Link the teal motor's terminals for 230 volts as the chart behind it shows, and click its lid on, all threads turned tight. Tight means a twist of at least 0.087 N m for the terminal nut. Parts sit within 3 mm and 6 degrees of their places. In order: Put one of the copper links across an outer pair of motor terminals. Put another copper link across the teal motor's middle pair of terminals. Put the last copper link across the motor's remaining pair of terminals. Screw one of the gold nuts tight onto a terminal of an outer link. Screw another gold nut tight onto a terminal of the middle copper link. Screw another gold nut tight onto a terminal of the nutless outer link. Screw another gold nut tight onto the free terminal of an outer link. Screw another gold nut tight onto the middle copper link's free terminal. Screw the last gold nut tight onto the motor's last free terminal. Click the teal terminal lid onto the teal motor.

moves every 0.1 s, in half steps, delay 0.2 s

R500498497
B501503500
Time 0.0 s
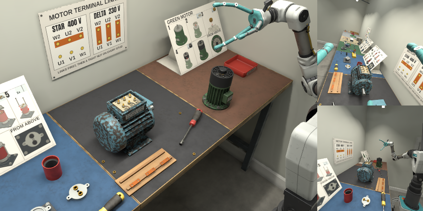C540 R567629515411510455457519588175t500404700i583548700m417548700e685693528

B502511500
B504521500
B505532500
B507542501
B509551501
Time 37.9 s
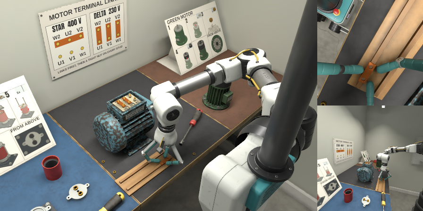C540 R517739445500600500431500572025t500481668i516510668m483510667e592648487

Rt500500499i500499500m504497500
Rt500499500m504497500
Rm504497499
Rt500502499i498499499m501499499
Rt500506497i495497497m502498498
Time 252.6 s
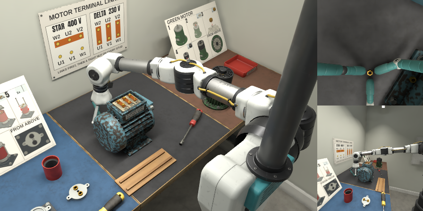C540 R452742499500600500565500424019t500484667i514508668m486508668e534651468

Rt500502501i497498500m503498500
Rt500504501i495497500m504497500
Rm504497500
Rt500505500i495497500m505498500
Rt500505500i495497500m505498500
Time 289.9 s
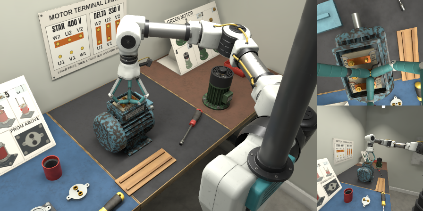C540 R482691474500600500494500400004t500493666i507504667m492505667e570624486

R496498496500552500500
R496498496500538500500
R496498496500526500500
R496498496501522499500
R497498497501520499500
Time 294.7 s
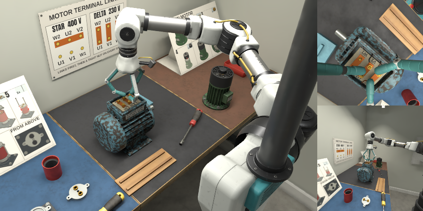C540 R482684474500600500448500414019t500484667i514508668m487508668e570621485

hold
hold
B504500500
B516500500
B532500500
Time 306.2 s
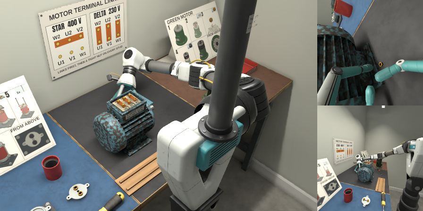C540 R468731498478558421537580548009t500500700i514508646m486508646e558675503

R497516497
R499514496
hold
R500504497
hold
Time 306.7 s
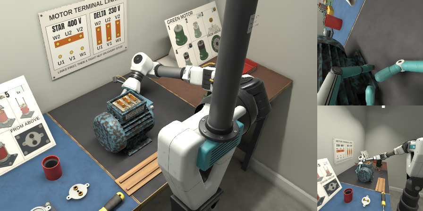C540 R466735498465559427542579544009t500499700i514508646m486508646e565676502

Rt500503499
R496502501
R492502506t500504499
R483502514
R477502520t500505498
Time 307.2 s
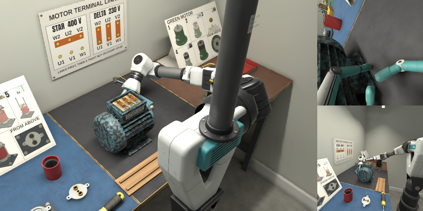C540 R466735499465559427542580544010t500498700i514508646m486508646e564676502

R475502526
R475500526t500506498
R479502521t500506498
R484500516t500506498
R493492507
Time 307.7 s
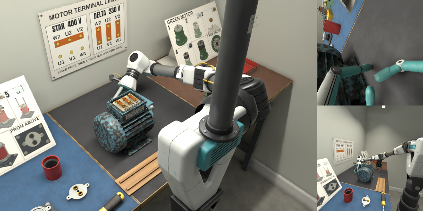C540 R461735504465558427541580544010t500498700i514508646m486508646e555675502

R503482503t500506498
R508470497
R513460496
R513460496t500498501
R510464496t500496502
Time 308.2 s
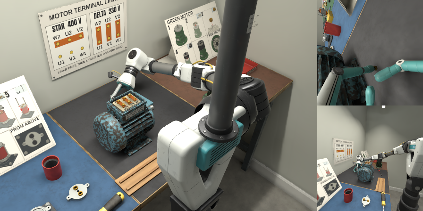C540 R461731506465559427542579544012t500504698i514508646m486508646e555673503

R506476497
hold
Rt500499500
hold
hold
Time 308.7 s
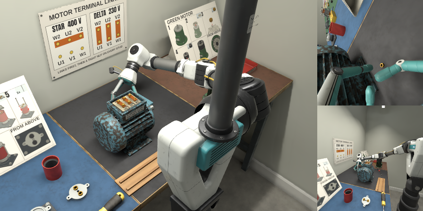C540 R462727505465559427542579544009t500500700i514508646m486508646e558672504

R500480497
R500458497501500499500
R499418496511502494500
R499390493525500489500
R497382489542500480500
R496398487554500474500
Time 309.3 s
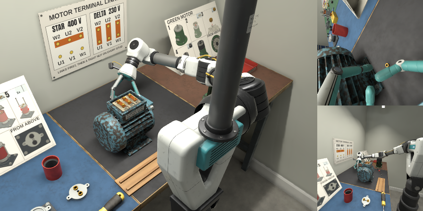C540 R462716506467564431544575549009t500500700i514508646m486508646e561666507

R493424484559500472500
R491448486562500469500
R491464486562500469500
R491470486562500469500
R491466483561500470500
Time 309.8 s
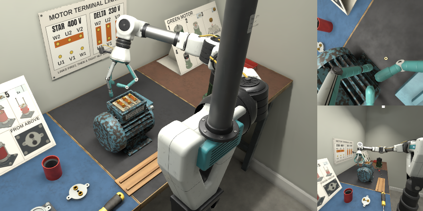C540 R461702506484592466556537574009t500500700i514508646m486508646e560647511

R493456484555500473500
R494450489538500481500
R499450493
R501466499
R501482499
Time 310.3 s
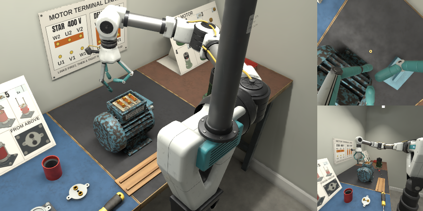C540 R461694505500600500560500580009t500500700i514508646m486508646e549634511

hold
hold
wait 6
R499498499t500495501i501501505m499501505
Rt500472507i513507528m487507528
Rt500448508i538522548m462522548
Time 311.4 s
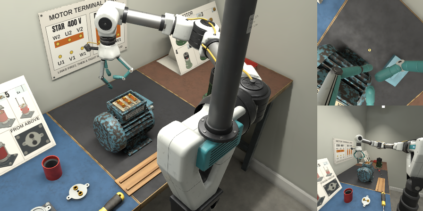C540 R461692506500600500560500580009t500500700i514508646m486508646e549633511

Rt500430501i555532543m445531543
Rt500439494i545526522m454526522
Rt500461492m477513505
Rt500483495i512507499m488507499
Rm493504499
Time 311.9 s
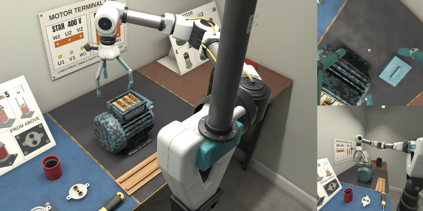C540 R461692506500600500560500580160t500414703i575543701m425543700e549633511

hold
Rt500505500i495497500m506496500
R501496496t500511500i490494500m511494500
R500494497500498500500t500512500i490494500m510495500
R500494497500494500500t500511500i491495500m509495500
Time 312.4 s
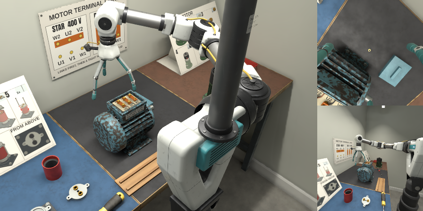C540 R461692506500600500560500580169t500408700i579545700m422545700e549633511

R499496496500490500500t500511500i491494500m510494500
R499498496500486500500t500511500i491494500m510494500
R497502494500482500500t500511500i491495500m510494500
R496504496500480500500t500511500i490495500m510494500
R496510496500476500500t500511500i490495500m510494500
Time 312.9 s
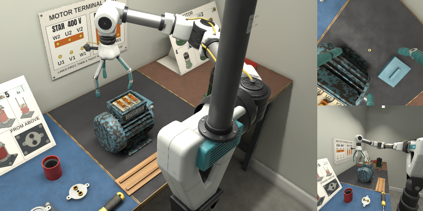C540 R461692506500600500554500584131t500428700i563536700m438536700e549633511

R496514496500472500500t500511500i490494500m510494500
R496524496501472501500t500511500i490494500m510494500
R496532496501472501500t500511500i490494500m510494500
R496538496500478500500t500512500i490494500m510494500
R497542497t500512493i490494493m510494490
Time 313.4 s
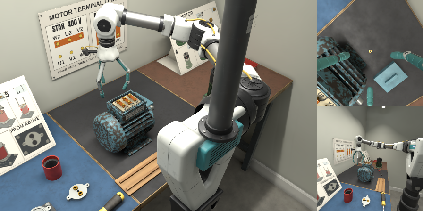C540 R460695505500600500537500593093t500447700i546527700m455526700e548635510

R499544496t500512481i490494482m511494479
R500544497t500512470i490494472m510494470
R500544497t500511477i491495476m509495479e506516500
R500546497t500511488i491495487m508495490
R500546497t500510497i491495496m508496498
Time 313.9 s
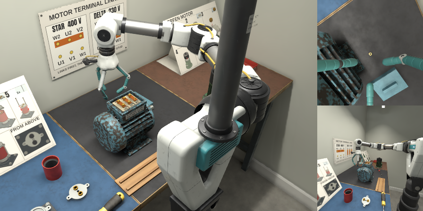C540 R460705505500600499530501595049t500469673i527516675m474515672e548639510

R500546497t500510500i491495500m505498500
R500546497t500505500i496497500m505498500
R500546497t500500501i499500500m501499500
R500544497t500504498i495497497m506496497
R500544497t500502500i498499500m502499500
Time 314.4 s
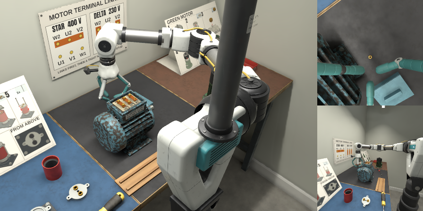C540 R460716505500600499530501595024t500482667i516509668m484510668e548644510

R500542497t500504498i496498498m504498498
R500540497t500499501i501501501m499500501
R500538497m499500501
R500534497
R500528497
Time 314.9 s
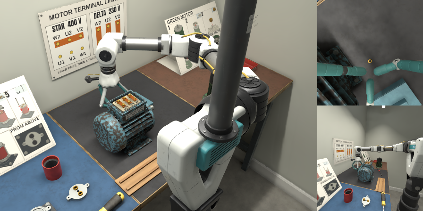C540 R460726505500600499530501595017t500485667i513508666m487507666e548648509

R500522497
R501518496
R500512497
R500510497
R499510499
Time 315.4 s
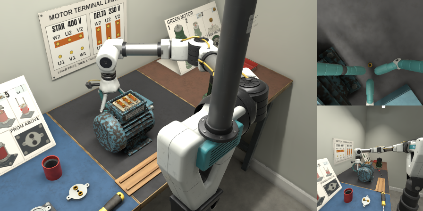C540 R460732505500600499530501595019t500484667i514508667m486508667e548651509

R500508497
hold
hold
hold
R500512497503502500500
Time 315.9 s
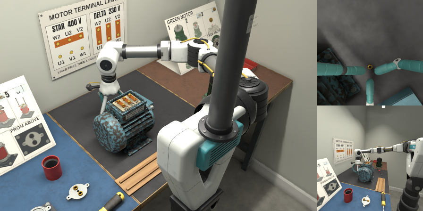C540 R460734505500600499530501595019t500484667i514508667m486508667e548651509

R500526500
R501536499
R501536499500502500500
R500532497
R500526497
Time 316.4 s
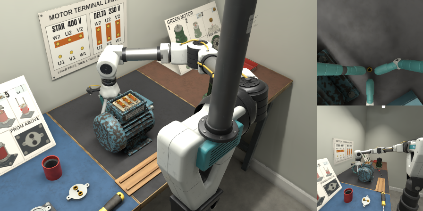C540 R460740506500600500531500595019t500484667i514508667m486508667e548654508

R500516497
hold
hold
Rt500502501i498499500m502499500
Rt500504501i496498500m504498500
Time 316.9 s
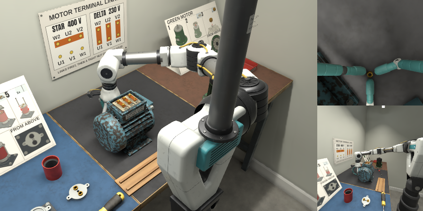C540 R460743505500600500531500595019t500485667i514508667m486508667e548655508

Ri496497500m504498500
Rt500504500i496497500m504498500
Rt500504500i496498500m504498500
Rt500504500i496498500m504498500
Rt500500501i499500500m501500500
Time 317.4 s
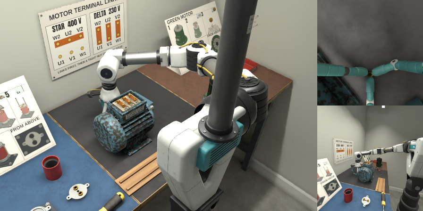C540 R459743505500600500531500595007t500489667i509505667m491505667e548655508

Rt500502498i496498497m504498497
Rm504497497
hold
hold
R501492499
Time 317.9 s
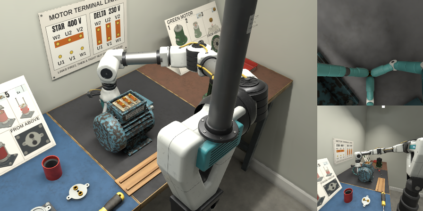C540 R460743505500600500531500595005t500490666i508504666m492504667e548655508

R501480499
R497464503
R494446506500498500500t500503499i496498498m504498498
R492416511500492500500m505498498
R490384516500484500500t500504498i495497497m505497497
R496360510500470500500i494496497m506497496
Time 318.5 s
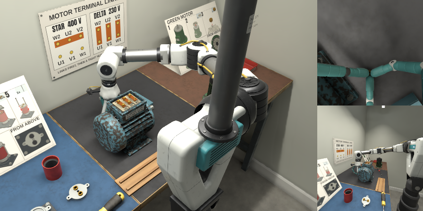C540 R459737507500600500531500595004t500491666i507504666m493504667e548652509

R506350500500456500500t500505497i493496496m507496495
R520348483501442499500t500506497i492496496m508496495
R534352466500430497500
R551364446500416497500
R563378430499404499500
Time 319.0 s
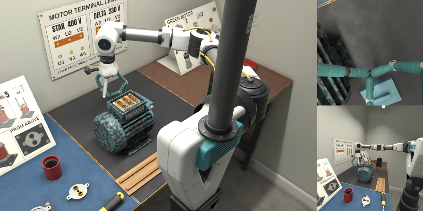C540 R460707507499600501502499600004t500491666i507504666m493504667e550637511

R577396416499396499500
R586418405499390499500
R589452399500390497500
R586484402500398497500e558496504
R563512428499430499500
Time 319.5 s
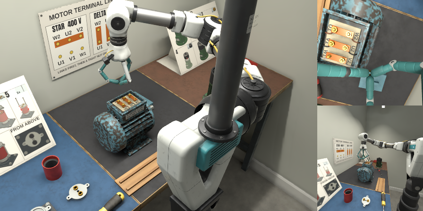C540 R476683491499600501433499574004t500491666i507504666m493504667e561629512

R537526455497464497500
R515526479
R504514490499498499500
hold
R500498497
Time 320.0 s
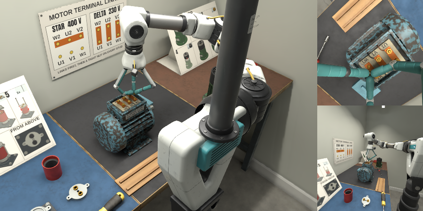C540 R486686480500600500409500542004t500491666i507504666m493504667e566631513

hold
hold
hold
R500500497500488500500
R499502496500474500500
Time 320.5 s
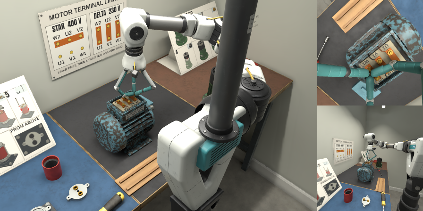C540 R486686480500600500409500543004t500491666i507504666m493504667e566631513

R499508496500454500500
R499510496500442500500
R499510496500448500500
R499510496500462500500
R501510496501480499500i493495496m507496496
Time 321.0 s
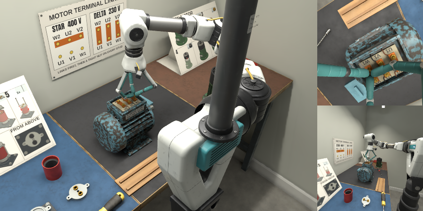C540 R486688479500600500401500516004t500491666i507504666m493504667e566632513

R501510496
R500506497
hold
hold
R500500497500548500500
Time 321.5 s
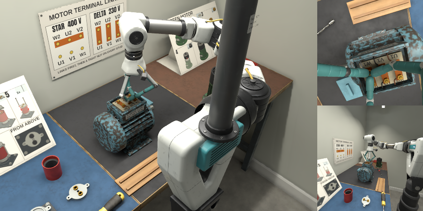C540 R486690479500600500400500504004t500491666i507504666m493504667e566633513

R500500497501598501500
R500500497501634501500e508496500
R500500497501644501500
R501500496500646500500
R501500496500646500500
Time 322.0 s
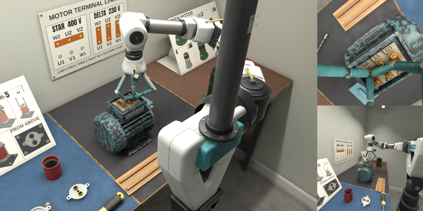C540 R487690480500600500423500564004t500491666i507504666m493504667e567633513

R500500494500648500500e508496500
R500500494500648500500
R500500494501648501500
R500500494501646501500
R497500494500646500500
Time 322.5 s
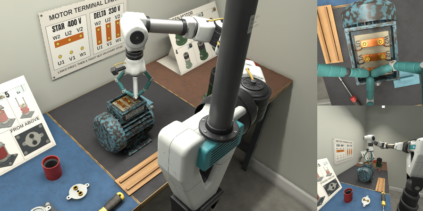C540 R487690480500600500511500599004t500492665i507504666m493504667e567632513

R497500494500646500500e506496500
R497500494500648500500
R497500494501648499500
R497500494501648499500
R496500496501646499500e503494500
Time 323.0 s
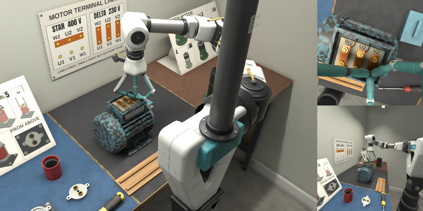C540 R487690479500600500593500536004t500492665i507505666m493505667e568631513

R496500496500646500500
R496500496500646500500
R496500496500648500500
R496500496500648500500e508494500
R494500497501648499500
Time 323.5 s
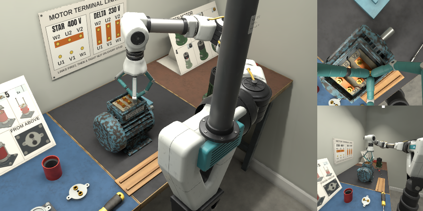C540 R487690479500600500575500434004t500492665i507505666m493505667e568630513

R496500499501648499500
R496500499500646500500
R496500499500638500500
R497500497500598500500
R499500499500554500500
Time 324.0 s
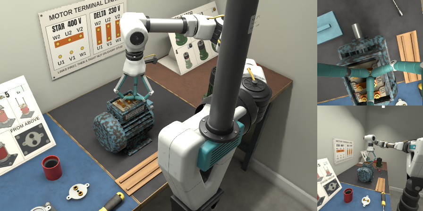C540 R487690479500600500475500403004t500492665i507505667m493505667e567629513

R499500499
hold
hold
R499500499501452499500t500503498i494496497m505496497e506496500
R500500497501402499500t500501499i498499499m502499499
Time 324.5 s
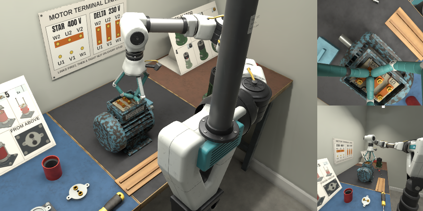C540 R487690479500600500445500416004t500492665i507504667m493504667e568629513

R500500497500366500500t500499500i501500500m499500500
R499500499500356500500t500499500i501501500m499501500
R500500500500354500500t500498500i502501500m498502500
R500500497500354500500t500497501i502501500m497502501
R500498497500354500500m498501500e506504500
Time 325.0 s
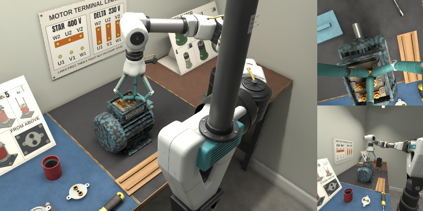C540 R487690479500600500520500402006t500491665i509506667m492505667e568630513

R500498497500354500500i501500500
R500498497501354499500i501500500m499500500
R500496497500354500500m498501500
R500498497500354500500t500499501e508502500
R501498499500354500500t500498501i501500500
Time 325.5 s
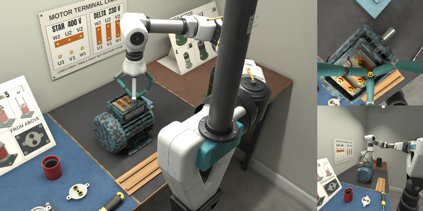C540 R487691479500600500596500473011t500488666i511506667m490506667e567631513

R501498499500354500500
R500498497500354500500t500499501m500500501
R500498497500356500500
R499498499500356500500
R499498496500354500500e503502500
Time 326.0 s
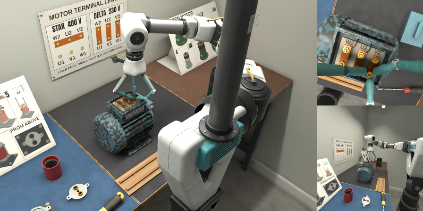C540 R487691479500600500568500574014t500486667i512506667m488507667e567632513

R497498497500354500500
R497498497500354500500
R500496497500354500500
R500498497500354500500
R499498496500354500500e506502500
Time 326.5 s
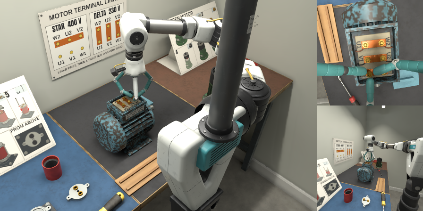C540 R487691479500600500466500594014t500486668i512506667m488507668e567633513

R499498496500354500500
R499498496500362500500t500503500i498499501m503498500
R500498497500398500500t500505500i496498501m505497500
R500498497500440500500t500505500
R499498499500474500500t500499500i495498500m505497500
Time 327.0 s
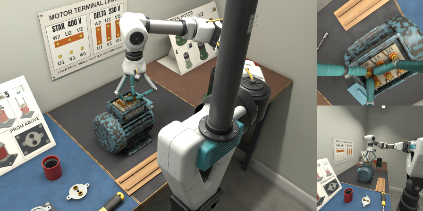C540 R487691479500600500401500515011t500488668i511506668m490506668e567633513

Rt500501499i499500499m501499499
Rt500505497i497498497m504498497
Rt500507497i496497497m505498496
R500498497
R499498496501508499500i495497497m505497497
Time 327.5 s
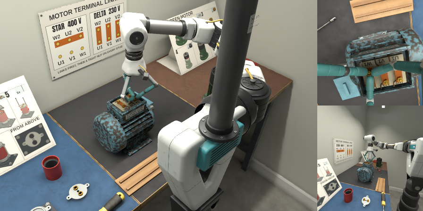C540 R487690479500600500400500497005t500491666i508505667m493505668e567634513

R499500496501550499500t500504498i494496496m506496496
R500500497501596501500t500505498i493496496
R500500497501630501500t500505497i493495495m507496495e508496500
R500500497501644501500t500506497i493495495m508495495
R500498497500646500500
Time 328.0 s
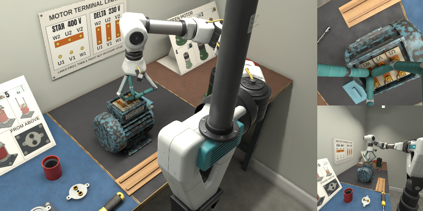C540 R487690480500600500409500541005t500491666i507505667m492504668e567633513

R500498497500648500500i492494495m509495494
R501498496500648500500e508498500
R501498496500648500500
R500498494500646500500
R500498494500646500500e508496500
